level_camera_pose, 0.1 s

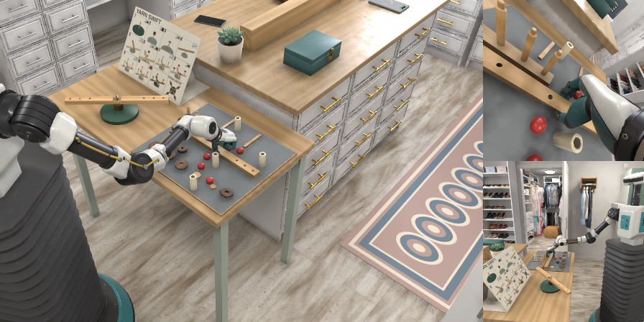R -47 1264 1392, 0 100 0, 67 0 75, 26, tips 15 25 124, 24 66 125, 7 66 125, -10 40 60, -21 40 54. Base. Camera 2088, 1 69 73, 100 -2 0
R488816598500600500567500575026t500500500i500500500m500500500r500500500l500500500 B500500500

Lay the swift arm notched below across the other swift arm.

R488816598500600500567500575011t503530489i498483495m499485494r500501498l500500498
